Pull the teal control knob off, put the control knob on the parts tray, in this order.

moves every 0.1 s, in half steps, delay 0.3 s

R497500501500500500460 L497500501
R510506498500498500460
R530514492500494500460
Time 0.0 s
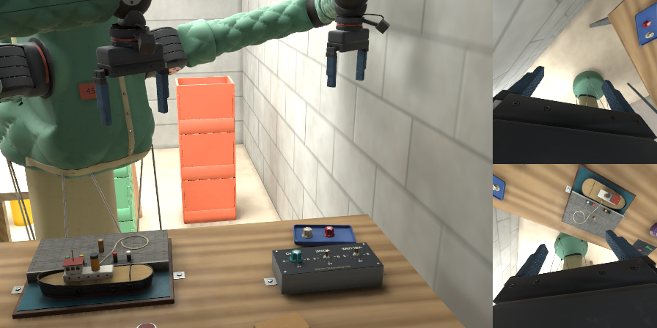C520 R449566486500600500428500430110e331528445 L562570581500600500428500430110e559533706

R553524485500488500460
R574530479500482500461
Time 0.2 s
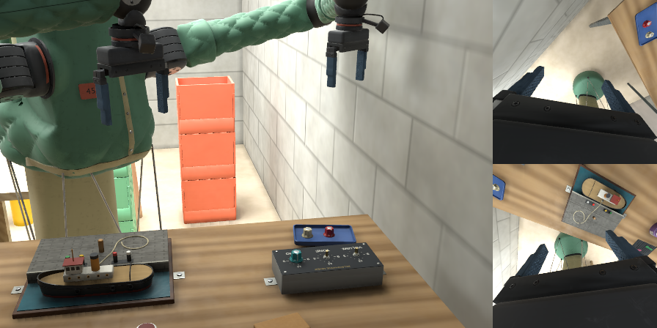C520 R449566486500600500428500430110e331528445 L562570581500600500428500430110e559533706

R588536477500480500500e584510495
R595542475499480497500e587508498
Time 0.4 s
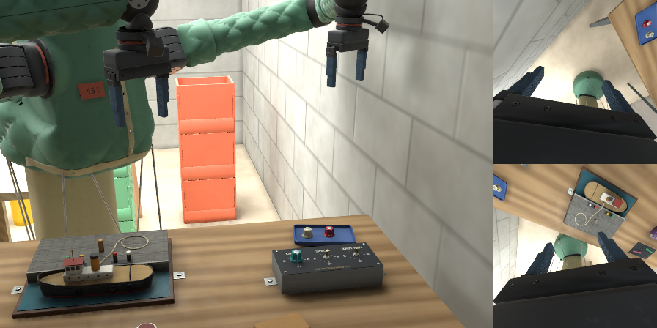C520 R455568484499600500431500427064e337529444 L562570581500600500428500430110e559533706

R595544475499480497500
R596546474499480497500
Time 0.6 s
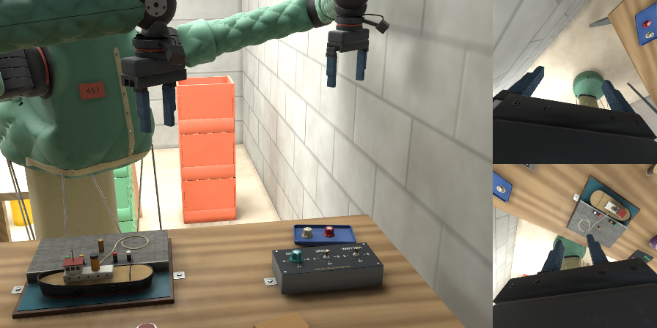C520 R464572481499600501437500422044e346530443 L562570581500600500428500430110e559533706

R596548474498480499500
R591550474498480499500
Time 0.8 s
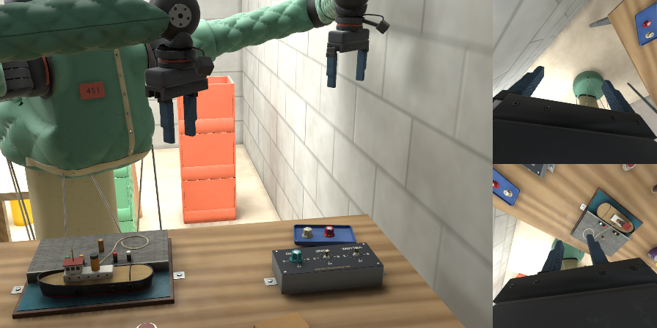C520 R472575480500600500441500419044e350530443 L562570581500600500428500430110e559533706

R590552476501480498500e586526509
R591556474499478497500e583524512
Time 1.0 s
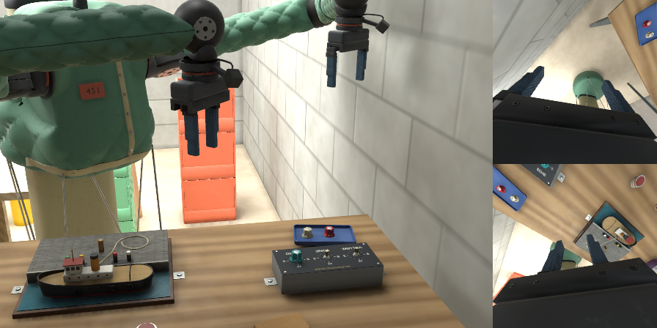C520 R482580477500600500447500415044e359533443 L562570581500600500428500430110e559533706

R586560476499480497500
R583566477498480499500
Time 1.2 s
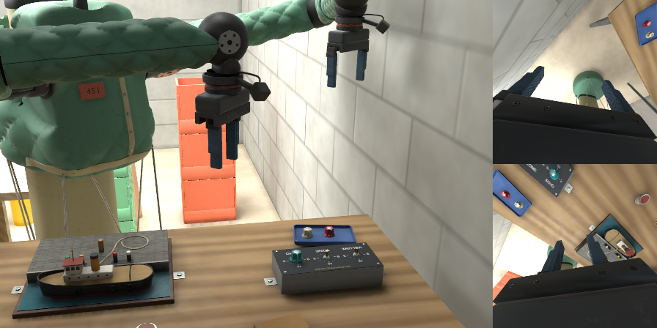C520 R495587473499600501455500411044e372537444 L562570581500600500428500430110e559533706

R579572477498480499500
R571578480499478497500
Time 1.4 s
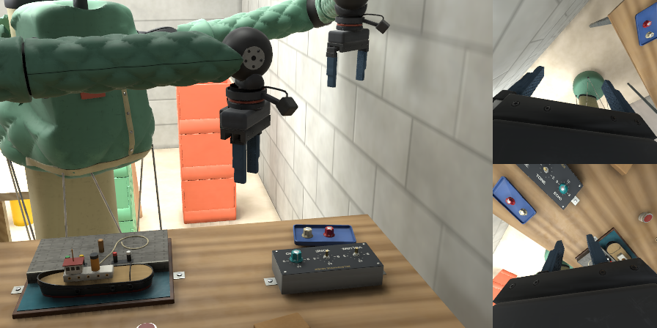C520 R504593471500600501462500407044e380539446 L562570581500600500428500430110e559533706

R551576484499480497500
R531568490499482497500
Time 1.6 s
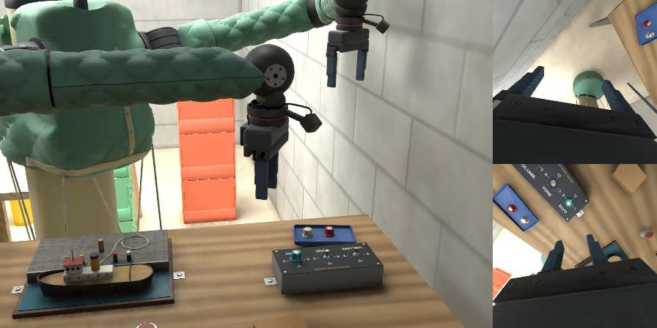C520 R513600468499600500469500405044e389543447 L562570581500600500428500430110e559533706

R513548495498488499500
R503532497500492500500
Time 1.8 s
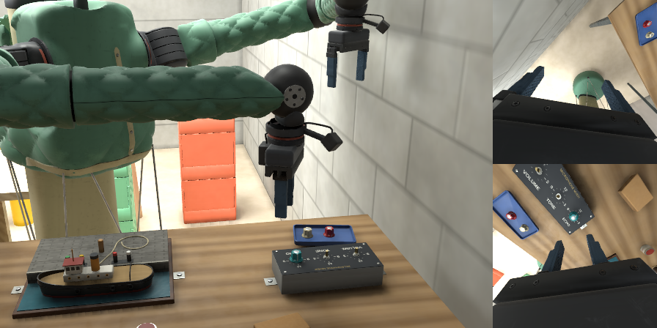C520 R519609467499600501476500403044e394548449 L562570581500600500428500430110e559533706

R500514500
R498504499499498497500
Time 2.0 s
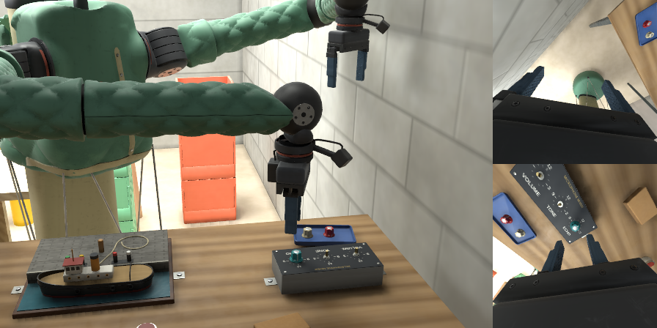C520 R520613466500600500480500402044e395550449 L562570581500600500428500430110e559533706

hold
hold
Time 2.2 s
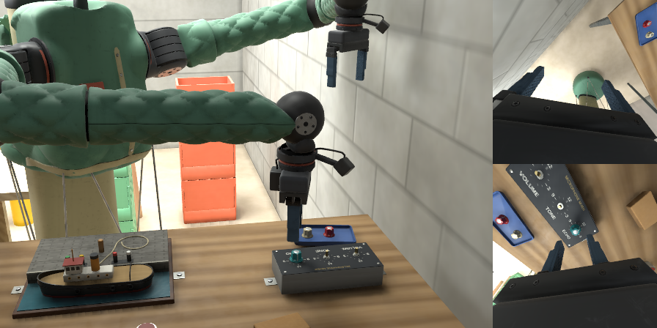C520 R521616466499600500482500402044e396552449 L562570581500600500428500430110e559533706

R497500501
hold
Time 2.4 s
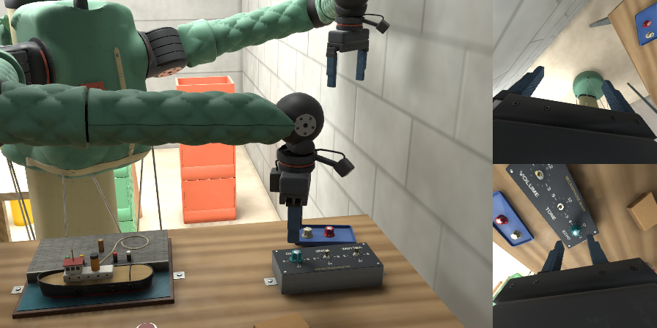C520 R521616466500600500483500401044e396552449 L562570581500600500428500430110e559533706

R496500500
R494500499
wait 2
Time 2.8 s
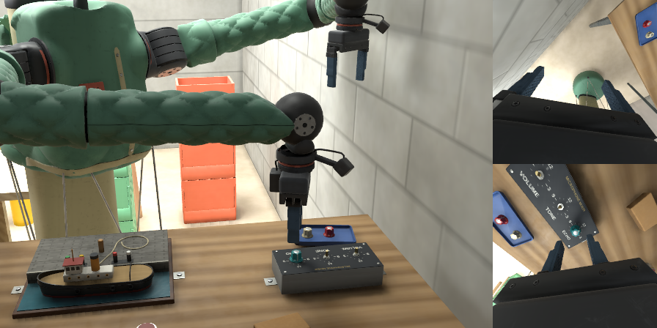C520 R521616466500600500483500401044e396552449 L562570581500600500428500430110e559533706

R497502501
R500510500
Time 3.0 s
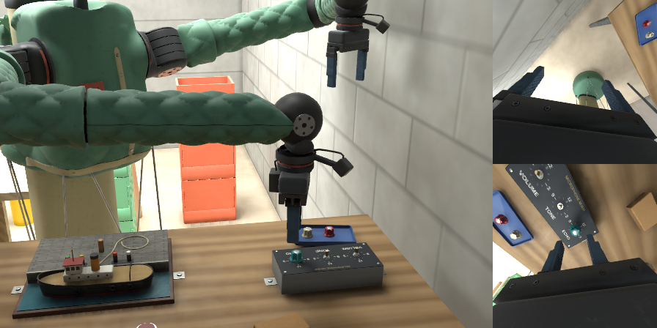C520 R521616466500600500483500401044e396552449 L562570581500600500428500430110e559533706

R502520496
R502532496e514512504
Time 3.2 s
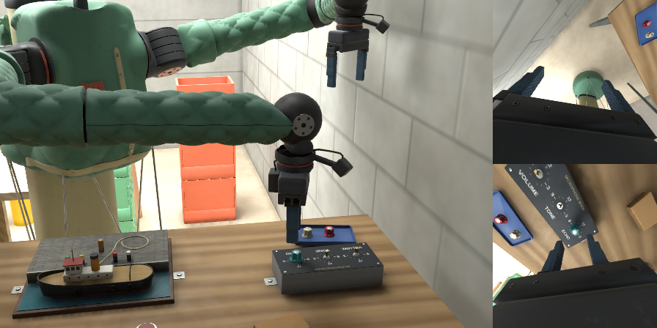C520 R521616466500600500483500401044e396552449 L562570581500600500428500430110e559533706

R501538498
R498534499
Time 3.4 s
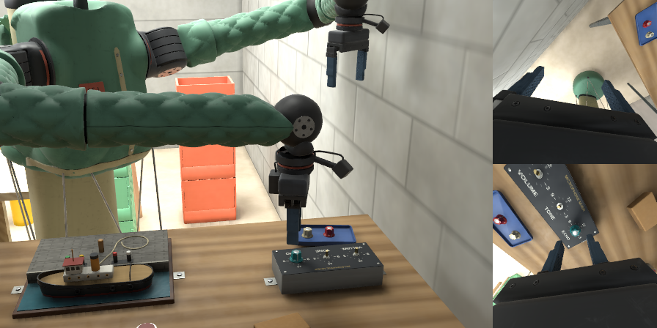C520 R521617466500600500483500401044e396553449 L562570581500600500428500430110e559533706

R496528498
R498518499500500500500
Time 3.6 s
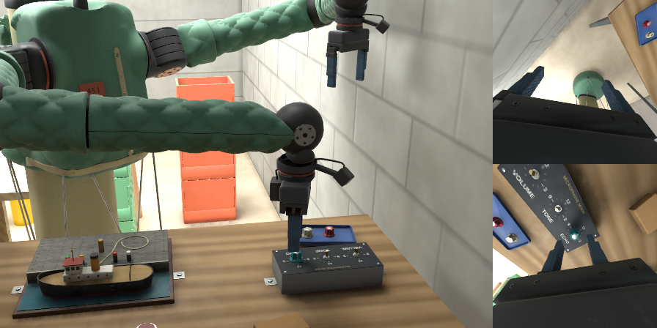C520 R522622465500600500483500401044e397554449 L562570581500600500428500430110e559533706

R498510499
hold
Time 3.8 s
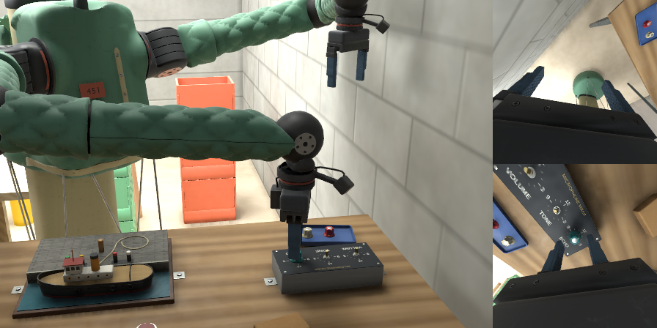C520 R521625465500600500483500401044e397555449 L562570581500600500428500430110e559533706

hold
R497500501500500500460
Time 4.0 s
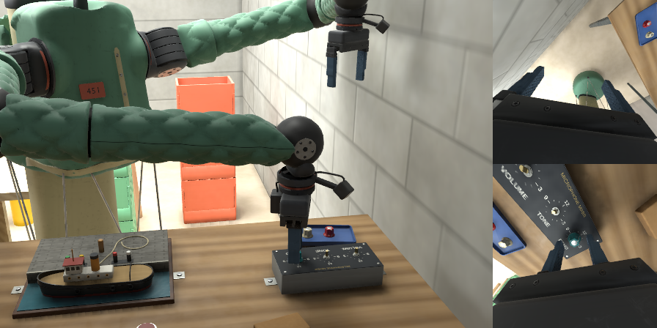C520 R521626465500600500483500401044e397556449 L562570581500600500428500430110e559533706

R497500501500500500460
R497500501500500500460
R498500499500500500477
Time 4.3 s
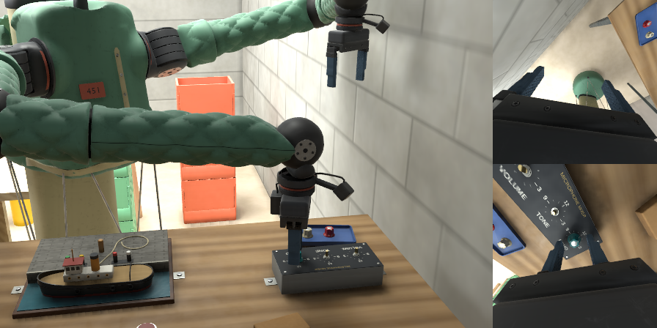C520 R521627465500600500483500401044e397557449 L562570581500600500428500430110e559533706

hold
hold
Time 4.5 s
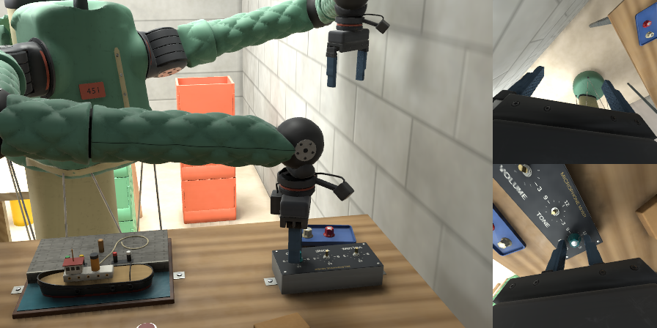C520 R521627465500600500483500401018e397557449 L562570581500600500428500430110e559533706

hold
hold
hold
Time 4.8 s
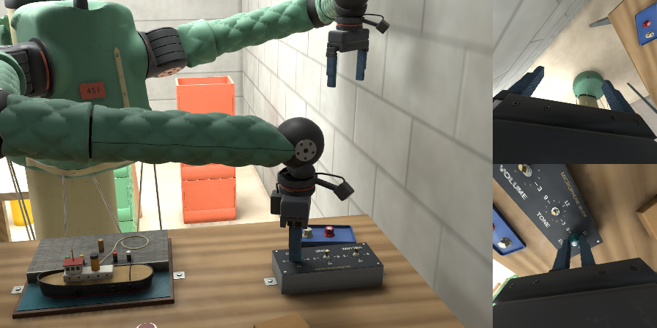C520 R521627465500600500483500401018e397557449 L562570581500600500428500430110e559533706

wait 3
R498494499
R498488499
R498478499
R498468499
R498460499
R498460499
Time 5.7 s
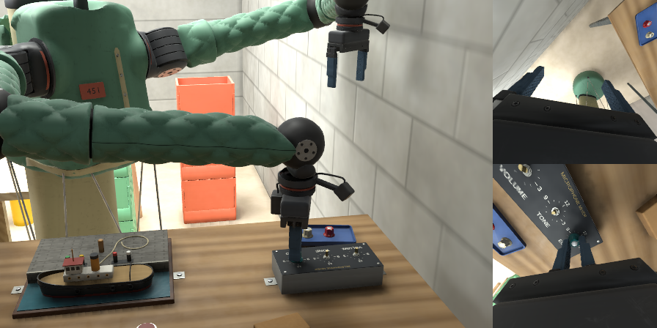C520 R521626465499600500483500401018e397556449 L562570581500600500428500430110e559533706

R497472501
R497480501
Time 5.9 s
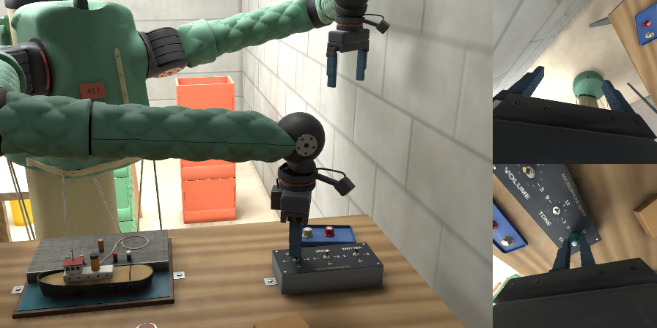C520 R522623465500600500483500401018e397556449 L562570581500600500428500430110e559533706

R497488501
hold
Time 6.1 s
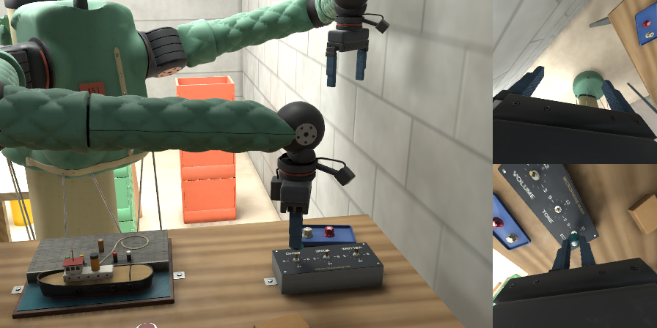C520 R522618465500600500483500401019e397553449 L562570581500600500428500430110e559533706

hold
hold
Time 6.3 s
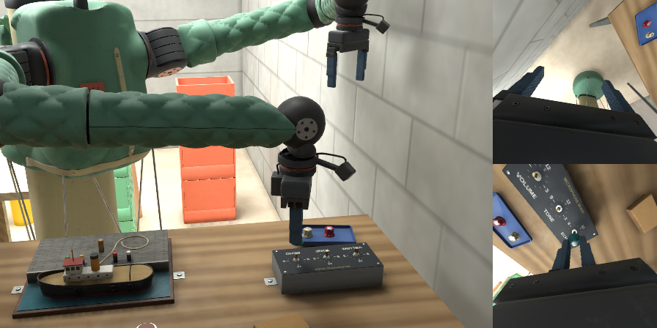C520 R522617465500600500483500401018e397552449 L562570581500600500428500430110e559533706

R509500515
R520500533
R535500553
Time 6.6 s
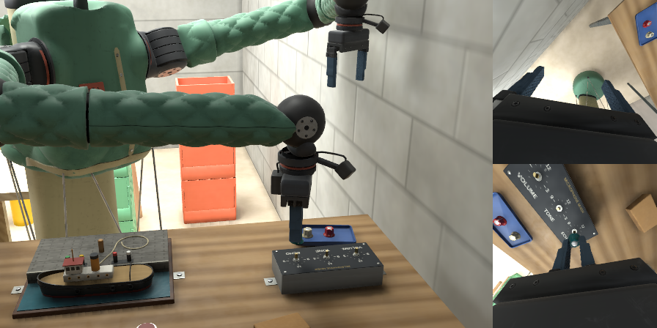C520 R522617465500600500483500401018e397552449 L562570581500600500428500430110e559533706

R546502567
R553506577e566500533
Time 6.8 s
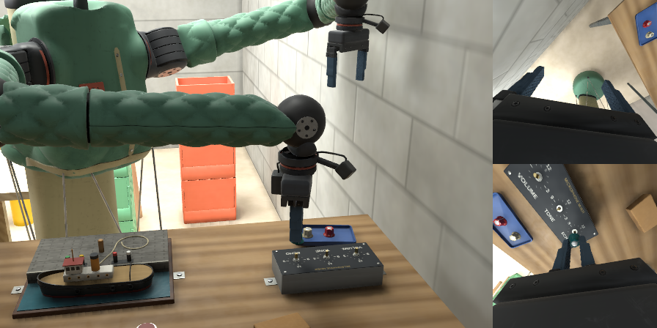C520 R522617466500600500483500401018e398552450 L562570581500600500428500430110e559533706

R556508583
R556512583
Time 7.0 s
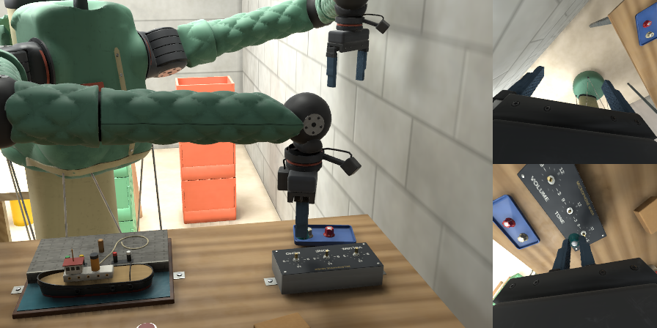C520 R527617473500600500483500401018e405553453 L562570581500600500428500430110e559533706

R558518584
R554526578
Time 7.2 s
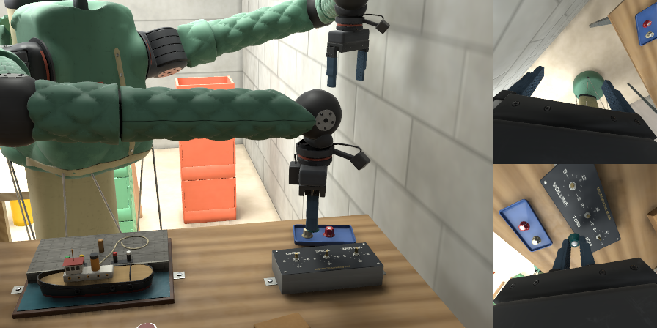C520 R532618479499600500483500401018e409552455 L562570581500600500428500430110e559533706

R548534573
R535540553
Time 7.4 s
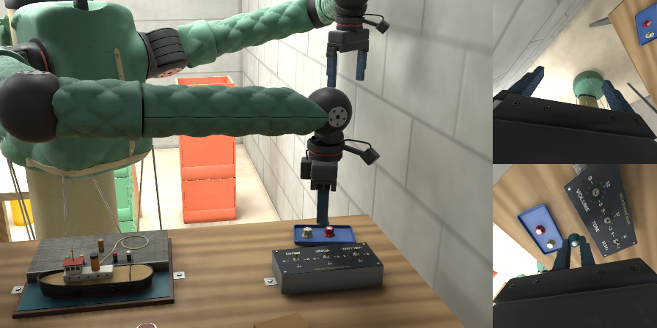C520 R538619488499600500483500401018e416553459 L562570581500600500428500430110e559533706

R522542534
R510534518
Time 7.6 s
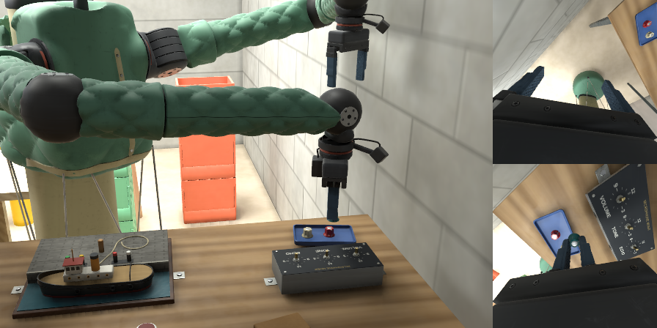C520 R544621496499600500483500401018e423554463 L562570581500600500428500430110e559533706

R501522507
hold
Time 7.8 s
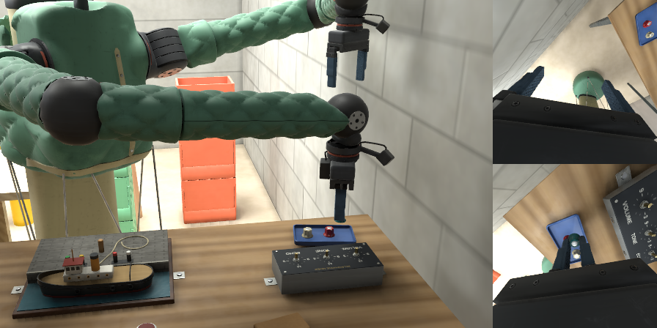C520 R549627503499600500483500401018e430558468 L562570581500600500428500430110e559533706

hold
hold
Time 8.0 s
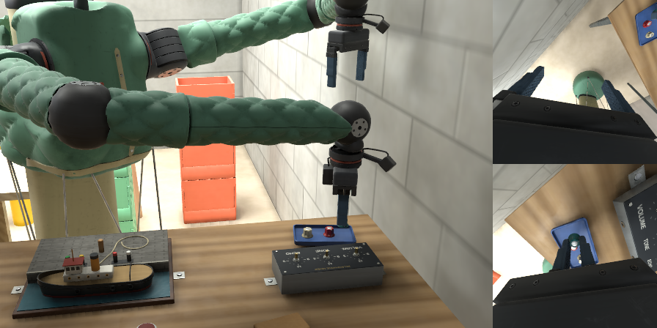C520 R550629505499600500483500401018e430559468 L562570581500600500428500430110e559533706

hold
hold
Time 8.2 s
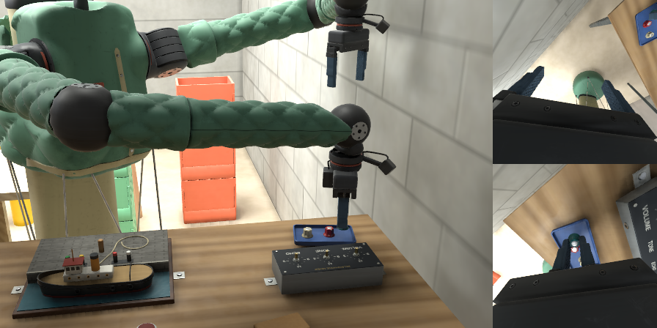C520 R550631505500600500483500401018e430560468 L562570582500600500428500430110e559533706

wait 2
R496502498
R499506497
R498510499
R497512501
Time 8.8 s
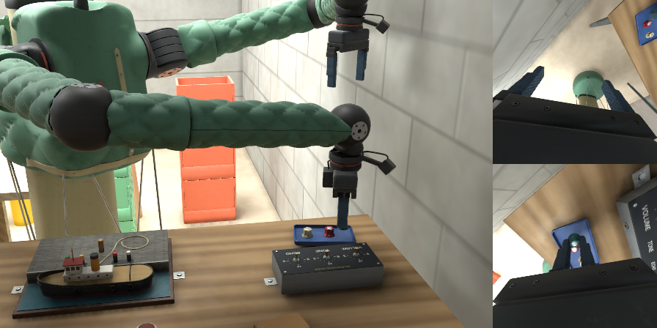C520 R550631505500600500483500401018e430560468 L562570581500600500428500430110e559533706

R497512501
R498512499
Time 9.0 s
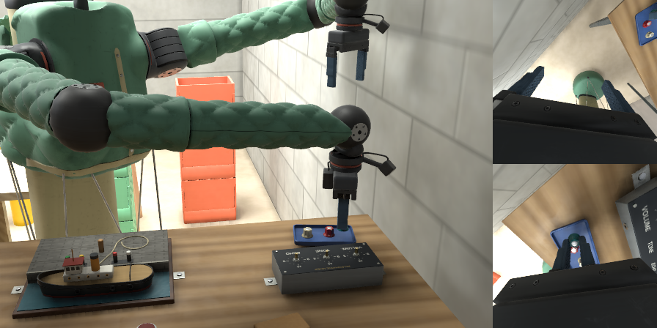C520 R550632505500600500483500401018e431560468 L562570581500600500428500430110e559533706

R498512499
R497512501
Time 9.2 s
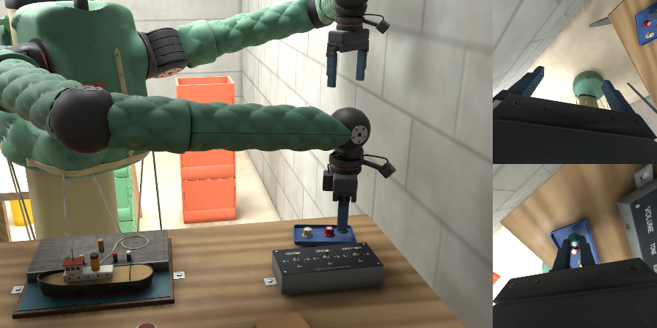C520 R550633505500600500483500401018e431561468 L562570581500600500428500430110e559533706

R497510501
R497510501
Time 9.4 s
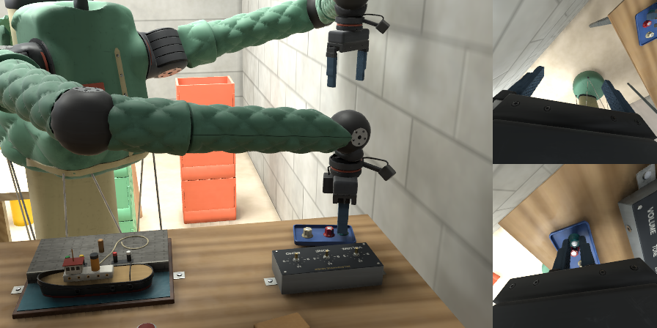C520 R550634504500600500483500401018e431562468 L562570581500600500428500430110e559533706

R497508501
R497508501
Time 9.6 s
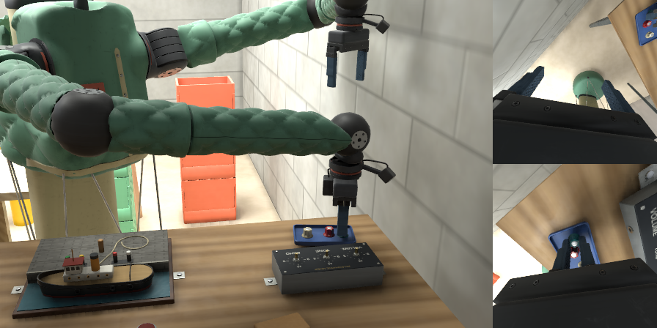C520 R550635505500600500483500401018e431562468 L562570581500600500428500430110e559533706

R497500501
hold
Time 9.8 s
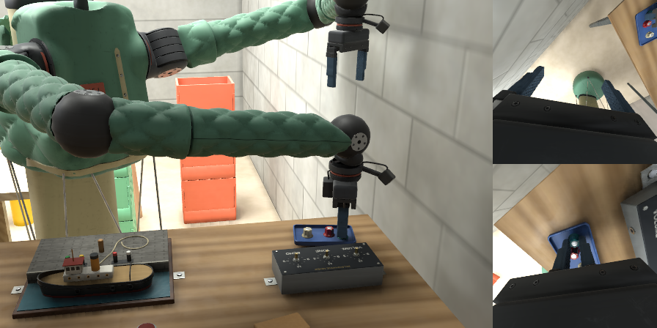C520 R550636505500600500483500401018e431563468 L562570581500600500428500430110e559533706

R498500499
hold
hold
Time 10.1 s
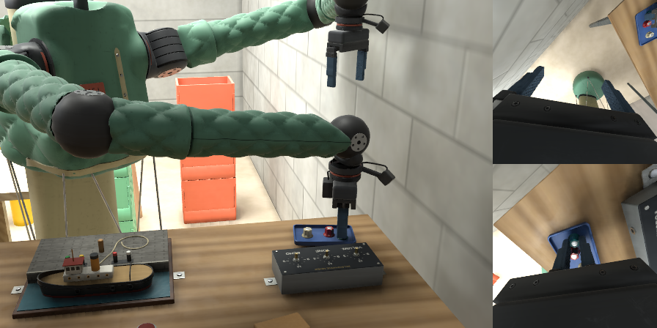C520 R550636505500600500483500401018e431563468 L562570581500600500428500430110e559533706

hold
R497500501500500500510
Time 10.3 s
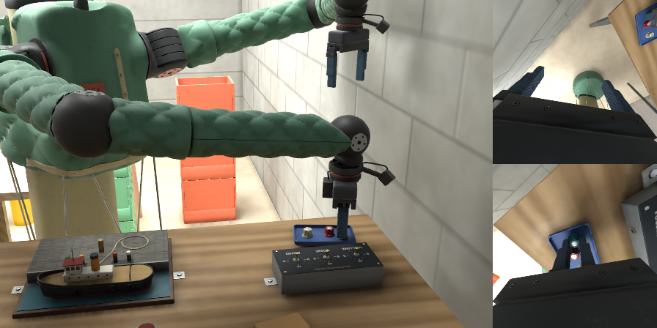C520 R550636505500600500483500401018e431563468 L562570581500600500428500430110e559533706

R497500501501500498509
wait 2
R498498499
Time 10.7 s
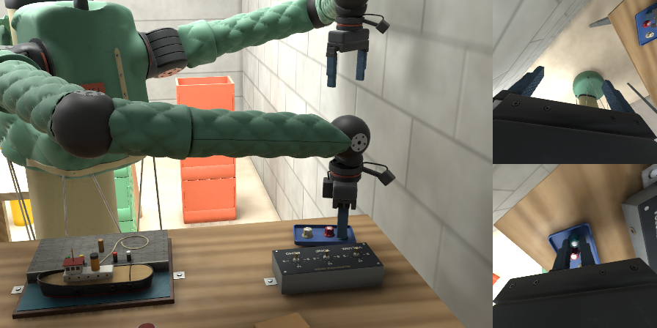C520 R550636505500600500483500401021e431563468 L562570581500600500428500430110e559533706

R498488499
R497476501
